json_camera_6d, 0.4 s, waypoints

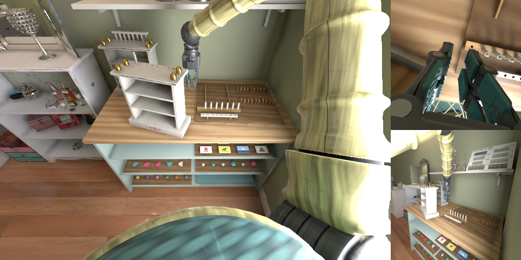R -19 -252 832, 0 69 72, 99 8 -7, 20. Base. Camera 614, 0 -69 -73
{"arm": {"position": [-0.019, -0.252, 0.832], "rotation": [0.107, -0.720, 0.686, 0.994, 0.078, -0.073], "gripper": 0.020}, "base": [0.000, 0.000, 0.000]}

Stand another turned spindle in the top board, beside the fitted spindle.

{"arm": {"position": [0.061, -0.203, 0.888], "rotation": [0.044, -0.723, 0.690, 0.999, 0.033, -0.029], "gripper": 0.020}, "base": [0.000, 0.000, 0.000]}
